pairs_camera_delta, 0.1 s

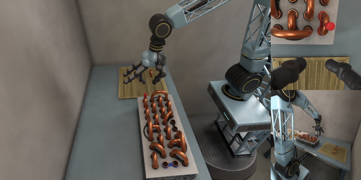R 72 -48 823, -10 76 64, -99 -3 -12, 33, tips 0 -29 175, 30 122 159, 0 27 178, -30 124 158. Base. Camera 694, -5 -75 -66

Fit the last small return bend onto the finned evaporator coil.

position x=+8 y=-28 z=+50 rotation rx=-0.1 ry=-1.5 rz=+2.0 grip=+1 thumb thumb_x=+0 thumb_y=+0 thumb_z=+0 index index_x=+0 index_y=+2 index_z=-2 middle middle_x=+0 middle_y=+0 middle_z=+0 ring ring_x=+0 ring_y=+1 ring_z=+0 | base forward=+0 left=+0 turn_left=+0.0
